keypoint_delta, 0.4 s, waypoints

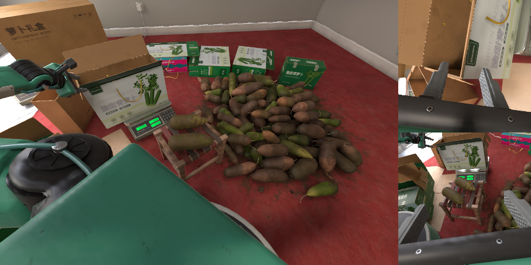R 394 137 296, -77 39 50, 58 9 81, 110. L -508 388 593, -4 63 77, 41 72 -56, 46. Camera 839, 0 77 64, 100 0 0

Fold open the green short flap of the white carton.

R500500500500500500500500500 L495531535500498503501496502
